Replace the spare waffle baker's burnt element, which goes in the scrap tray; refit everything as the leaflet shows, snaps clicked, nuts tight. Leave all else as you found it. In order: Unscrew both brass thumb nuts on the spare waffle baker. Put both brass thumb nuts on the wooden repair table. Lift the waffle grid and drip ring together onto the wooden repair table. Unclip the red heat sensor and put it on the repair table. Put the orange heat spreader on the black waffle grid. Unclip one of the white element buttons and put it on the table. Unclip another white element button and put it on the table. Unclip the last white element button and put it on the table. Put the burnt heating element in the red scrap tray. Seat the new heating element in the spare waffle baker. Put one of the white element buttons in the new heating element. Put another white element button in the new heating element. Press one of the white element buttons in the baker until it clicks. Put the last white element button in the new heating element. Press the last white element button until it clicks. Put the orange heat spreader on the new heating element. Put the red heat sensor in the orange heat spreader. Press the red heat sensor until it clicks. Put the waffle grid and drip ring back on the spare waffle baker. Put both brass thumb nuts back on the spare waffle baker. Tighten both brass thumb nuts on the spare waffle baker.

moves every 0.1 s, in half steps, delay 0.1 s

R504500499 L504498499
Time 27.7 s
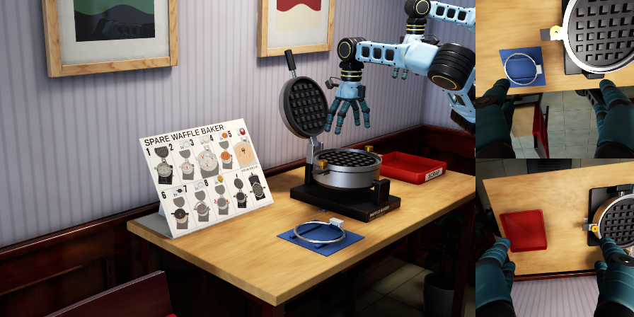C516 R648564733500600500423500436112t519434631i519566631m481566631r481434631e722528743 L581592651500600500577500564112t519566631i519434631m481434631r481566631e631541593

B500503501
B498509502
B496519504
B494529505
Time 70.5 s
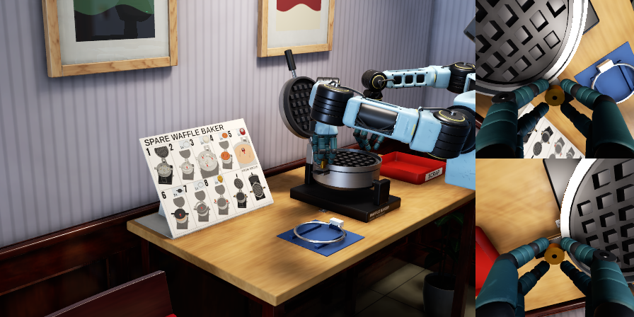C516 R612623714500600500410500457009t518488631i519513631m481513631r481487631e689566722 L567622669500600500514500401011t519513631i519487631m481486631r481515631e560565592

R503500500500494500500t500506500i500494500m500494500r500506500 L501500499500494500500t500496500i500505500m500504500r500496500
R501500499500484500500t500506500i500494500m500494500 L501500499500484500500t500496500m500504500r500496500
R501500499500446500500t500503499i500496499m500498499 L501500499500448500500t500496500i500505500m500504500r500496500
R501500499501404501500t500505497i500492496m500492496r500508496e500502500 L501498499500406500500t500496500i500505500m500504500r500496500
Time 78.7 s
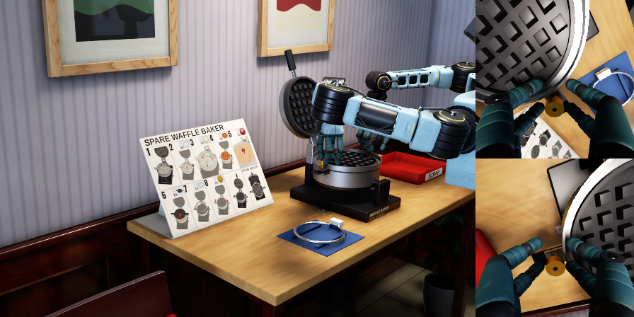C516 R615623710500600500411500453026t519478631i519521631m481521631r481479631e690565723 L572623669500600500517500401024t519519631i519479631m481479632r481522631e560565594

Rt500504500i500495500m500495500r500505500 Lt500494500i500505500r500499500
R501500499500500500500t500504500i500495500m500500499r500499500 Lt500494500i500505500r500501500
R501500499t500504500i500495500m500501500r500499500 Lt500494500i500505500m500501499r500501500
R501500499500500500500t500504500i500495500 L501500499500502500500t500494500i500505500
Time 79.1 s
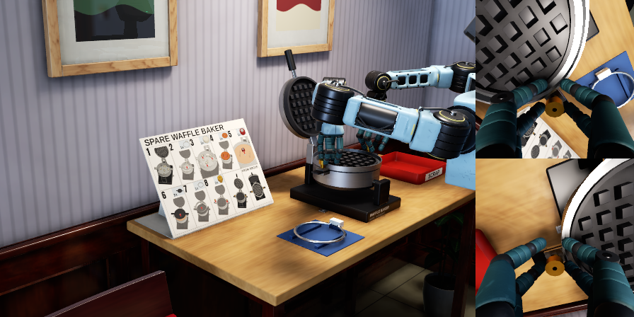C516 R615623710500600500411500454017t519483631i519516631m481520631r481480632e690565723 L572623669500600500517500401013t519513631i519484631m481479632r481522631e560565594

Rt500504500i500495500 Lt500494500i500505500
R501498499500496500500t500504500i500495500 L501500499500496500500t500494500i500505500
R504498499500482500500t500504500i500495500m500499500 L500500500500480500500i500505500
R507498501500460500500t500504500i500495500 L499500504500458500500i500505500
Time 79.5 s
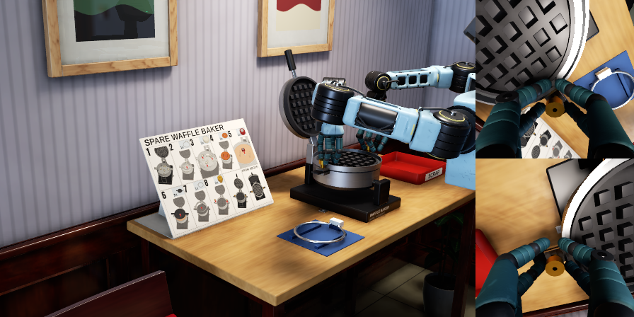C516 R615623710500600500412500453007t519488631i519510631m481521631r481479631e690565723 L572623670500600500517500401000t519506631i519489631m481479631r481522631e560565594

R511500506500428500500t500504500i500495500 L496500510500424500500i500506500
R514500511500398500500t500504500i500496500 L493498513501396501500t500496498i500505498m500505499r500495499
R514500514500378500500t500504500 L489498514501374501500t500490495i500514493m500515495r500484495e508488517
R513498518500368500500i500499499m500498499r500502499 L486498514501364501500t500494497i500506496m500507498r500493498
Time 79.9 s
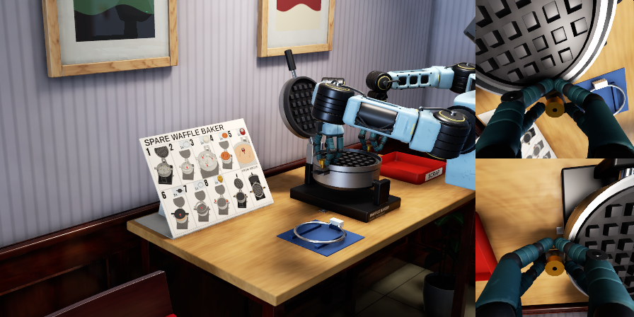C516 R616623711500600500435500424000t519492631i519506631m481521632r481479632e692567723 L571623671500600500553500415000t519505632i519492632m481480631r481520631e561565595

R510498518501364501500t500504498i500491496m500490497r500510497e508506503 L483498511501360501500t500496499i500505498m500504499
R506498520501362501500t500503498i500493497m500493498r500507498e504504501 L482498507501360501500t500496499
R501500521501362501500 L480498503501358501500i500505498m500504499
R497498520501362499500 L480498500503358500500i500505498r500495499
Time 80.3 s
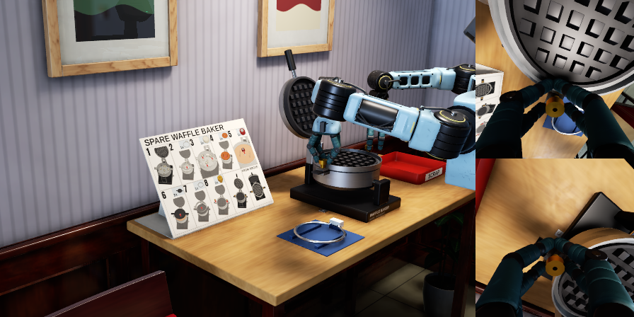C516 R617623714500600500501500400000t519493631i519505631m481520631r481481631e694568724 L568623673499600500596500473000t519504631i519491632m481481631r481520631e562563597

R493500518501362499500t500503499 L480498497503358500500t500497498
R490498515503362500500 L480498491501360499500e501488496
R487498515501362501500 L482498487500360500500i500505497
R484500513501364501500 L485498484500358500500
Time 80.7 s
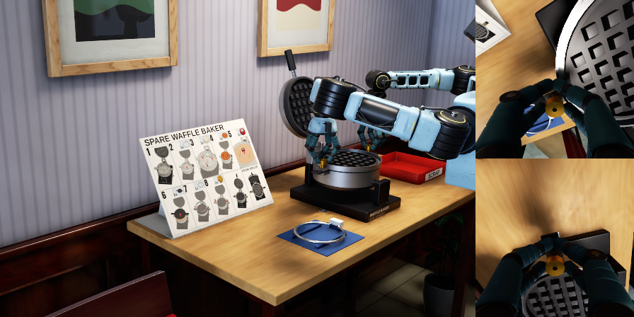C516 R616623717500600500567500426000t519492631i519505631m481520631r481481631e692569724 L565623673500600500589500546000t519504631i519491632m481481631r481519631e562561596

R483500508501364501500t500502499i500495498 L487500482500358500500i500504498
R482500504501362501500 L490498479500358500500t500498499i500504498
R480498500501362501500e477500494 L495500477500358500500
R480500497500362500500i500496498 L497498477500358500500
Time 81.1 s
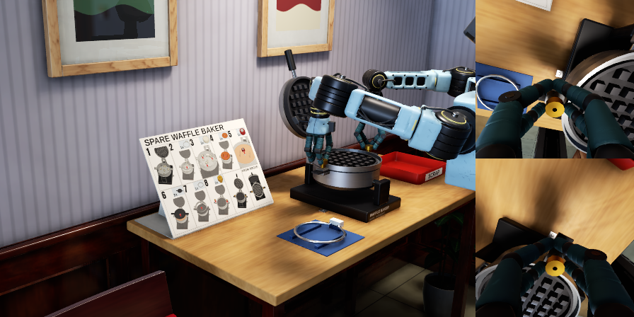C516 R613623718500600500599500489000t519492631i519505631m481520631r481481631e689571723 L563623670500600500534500594000t519504631i519491631m481481631r481519631e561560593

R482500493500362500500 L502498476500358500500e502480484
R482500490501362501500 L506498477500358500500e504476487
R483500486501362501500 L510500479500358500500
R486498483501362501500 L514500480500360500500
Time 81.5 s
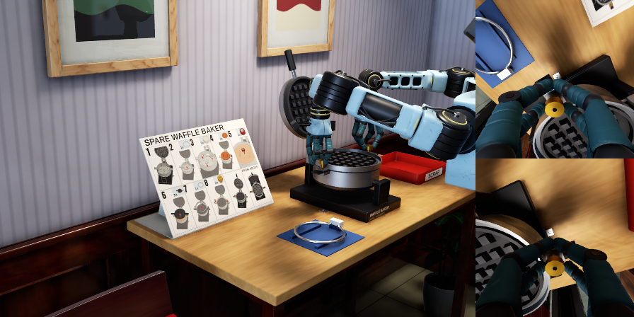C516 R610623717500600500581500558000t519492631i519505631m481519631r481481631e686571722 L563623667500600501461499592000t519504631i519491631m481481631r481519631e562556590

R490498482501362501500 L517498483500360500500
R493500479500362500500 L520500486499358499500
R497500477500364500500 L521498490499358499500
R500500477500364500500 L524500493499358499500
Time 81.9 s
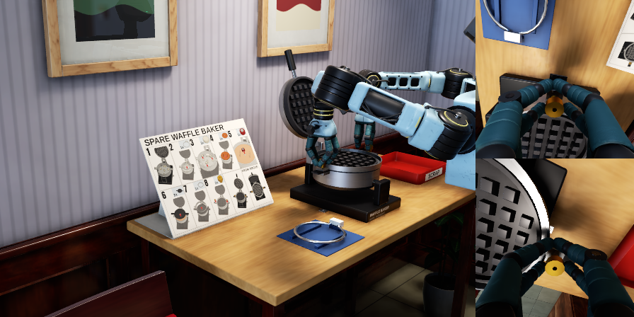C516 R608623715500600500522500598000t519492631i519505631m481519631r481481631e684572722 L565623664499600501409499541000t519504631i519491631m481481631r481519631e562554589

R504500479500364500500t500502499 L524500499500358500500e515472510
R509500477500362500500 L524500502500362500500
R513500479500362500500 L520498503500382500500i500503499
R516500482500366500500 L516498504500404500500
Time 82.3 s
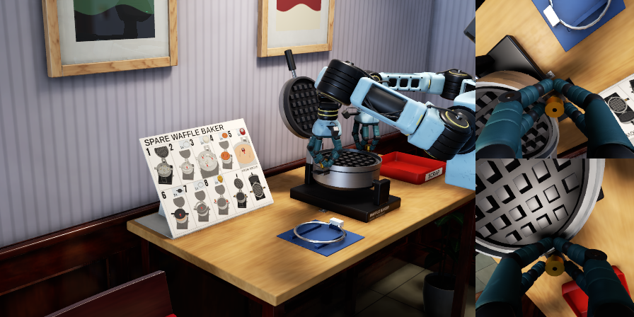C516 R608623711500600501452500587000t519492631i519505631m481519631r481481631e684573722 L569623664499600500405499468000t519504631i519491631m481481631r481519631e565549590

R514500486500384500500 L510498504500426500500
R513498490500406500500e508500503 L510496504500438500500i500503498
R511498494500428500500e507494501 L508492506501444499500
R510496496500440500500t500502499e507494501 L507490504501446499500
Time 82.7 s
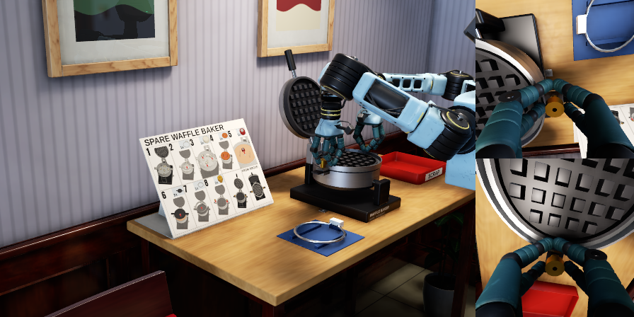C516 R610623709500600501410500544000t519492631i519505631m481519631r481481631e686573723 L570623665499600500426499433000t519504631i519491631m481481631r481519631e566547591

R510492496500446500500 L507488504500448500500
R510490496500446500500i500497498 L507488504500450500500
R510488496500448500500 L504490504500464500500
R510488499500450500500
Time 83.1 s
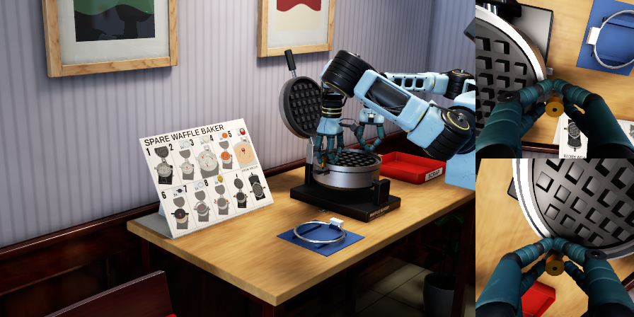C516 R612622709500600500401499516000t519492630i519505630m481519631r481481631e687572723 L571621666500600500447500415000t519504631i519491630m481481631r481519631e567546592

R509490497500464500500
hold
hold
hold
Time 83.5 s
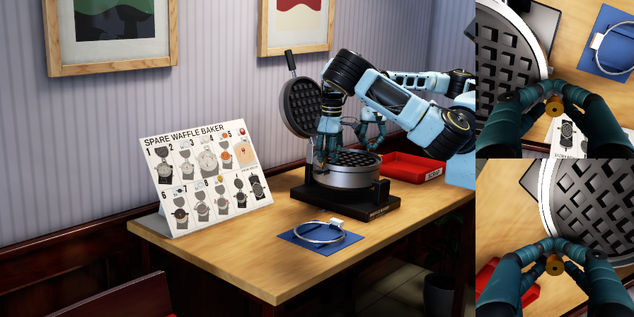C516 R613621709499600500400499497000t519492630i519505630m481519631r481481631e688572723 L571621667500600500452500412000t519504631i519491630m481481631r481519631e568546592

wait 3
R501496499 L501498496
R501484504500504500500 L496486493
R501474513500510500500 L489478486
R503482542500528500500 L465488467501504501500
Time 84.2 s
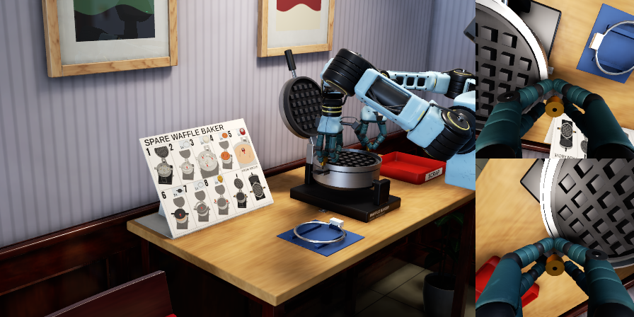C516 R613620709500600500400500497000t519492630i519505630m481519631r481481631e688572723 L571620666500600500452500412000t519504631i519491630m481481631r481519631e568545591

R505500574500548500500 L438510446501508501500
R506524603500568500500 L417536427500510500500i500504499
R508540622500580500500 L403552416500512500500
R509552629501586499500 L400562413500512500500e461566423
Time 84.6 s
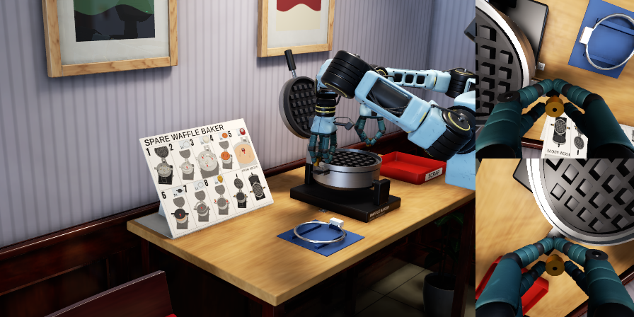C516 R613620720500600500402500522000t519492630i519505630m481519631r481481631e690573724 L562621659500600501449500414000t519504631i519491630m481481631r481519631e564548582

R509560629501590499500 L397566410499512501500e462578422
R509570626501590499500 L397570410499512501500e467588423
R509582617503592500500 L396570409499512501500e476578433
R508598605503590500500 L397572410499512501500e486564440
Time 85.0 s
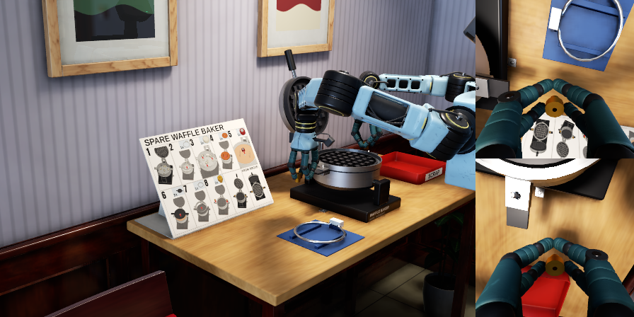C516 R614630740501600499423501563000t519492630i519505630m481519631r481481631e688577724 L546632645500600501443501418000t519504631i519491631m481481631r481519631e558560570

R508610588503590500500 L397572410500512503500e491562448
R507618567503586500500 L399574412500512503500e493558459
R507618547503580500500 L399574412500512503500
R504602527504564501500 L403576416499512501500
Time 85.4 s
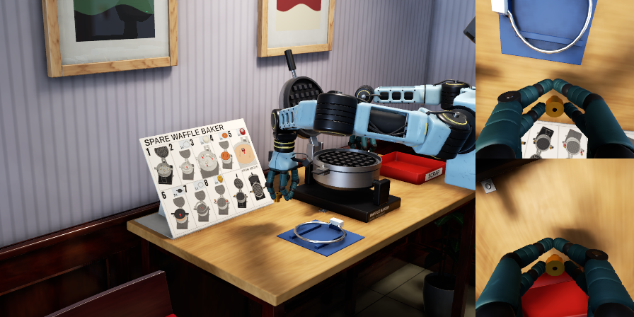C516 R614646754501600499460502592000t519492630i519505630m481519631r481481631e683584722 L530643632500600501438501421000t519504631i519491631m481481631r481519631e557569562

R504580513504548501500 L412574422499510501500
R504556504 L431566439500508503500
R503540500501514501500 L454556456500506503500
R501524499 L475544474
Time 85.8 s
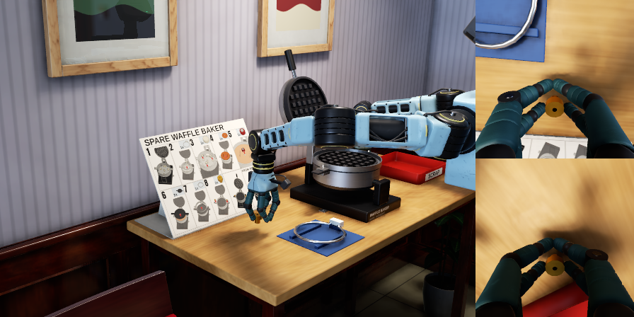C516 R615659756501600500484500599000t519492630i519505630m481519631r481481631e681589720 L517655621501600500434501425000t519504631i519491631m481481631r481519631e557575560

L489534489
L496522496
hold
hold
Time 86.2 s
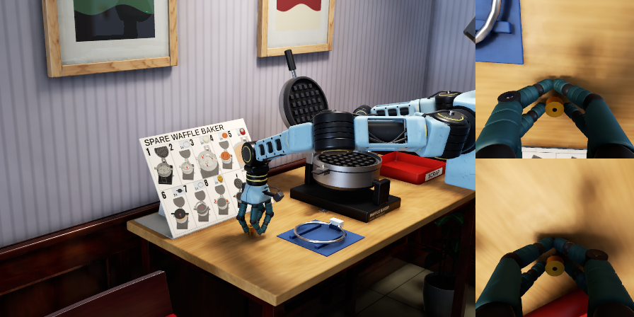C516 R615661756500600500485500599000t519492630i519505630m481519631r481481631e681590720 L514660618500600500433500426000t519504631i519491631m481481631r481519631e557576561

hold
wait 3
L504498501t500499499
L504496501
hold
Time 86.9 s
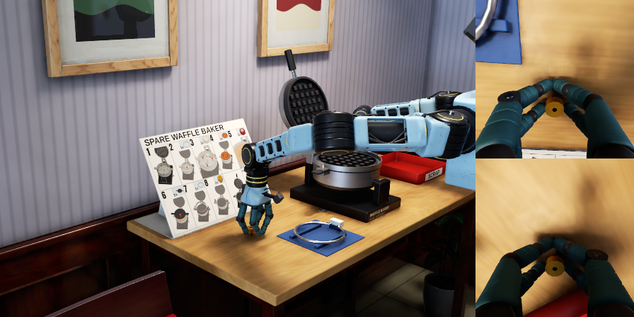C516 R614661756500600500485500599000t519492630i519505630m481519631r481481631e681590720 L514660619500600500433500425000t519504631i519491631m481481631r481519631e557576561

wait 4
Ri500496499 Lt500498499
Rt500500499i500498499r500505499 Lt500499500i500502499m500504499r500496499
Rt500494500i500506500m500499499r500501499 Lt500508500i500494500m500501499r500500499
Rt500486501i500517501m500503500r500497500 Lt500518501i500486501m500497500r500504500
Rt500483501i500520501m500505500r500495500 Lt500521500i500483500m500495500r500505500
